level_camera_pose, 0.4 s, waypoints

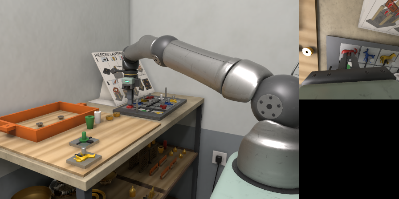R -87 284 1117, -1 100 0, 21 0 98, 12. Base. Camera 328, 0 24 97, 100 -1 0
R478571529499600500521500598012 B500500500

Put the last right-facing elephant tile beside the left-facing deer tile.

R478571529499600500522500598030
